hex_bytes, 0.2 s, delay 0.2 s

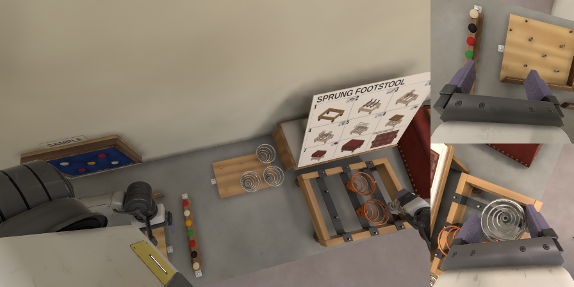R 648 670 36, 46 79 40, 66 0 -75, 83. L -198 733 -46, 14 82 -55, -97 0 -24, 94. Base. Camera 872, 0 94 35, 100 0 0

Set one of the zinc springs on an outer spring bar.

7887F488C8008008003A6800800800800800800000800800800
